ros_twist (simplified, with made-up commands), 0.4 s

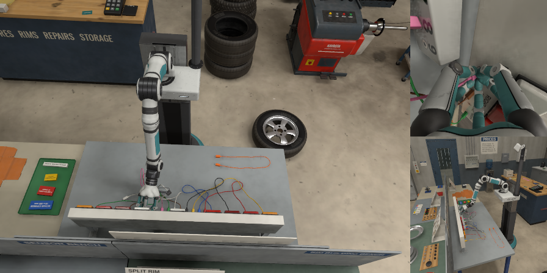R 771 -18 998, 83 -12 -55, 35 -65 67, 4, tips 0 -16 145, 7 -7 141, 4 4 139, -5 7 141, -15 2 144. Base. Camera 1194 247 2393, -55 1 -84, -4 100 4

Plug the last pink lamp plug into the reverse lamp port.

twist: {linear: {x: 0.023, y: 0.000, z: -0.001}, angular: {x: -0.02, y: -0.10, z: -0.01}}
gripper: {position: 0.008}
thumb: {thumb_x: 0.000, thumb_y: -0.005, thumb_z: 0.007}
index: {index_x: 0.000, index_y: 0.000, index_z: 0.000}
middle: {middle_x: 0.000, middle_y: 0.000, middle_z: 0.000}
ring: {ring_x: 0.000, ring_y: 0.000, ring_z: 0.000}
little: {little_x: -0.007, little_y: 0.027, little_z: 0.002}
cmd_vel: {linear: {x: -0.001, y: 0.000}, angular: {z: 0.000}}
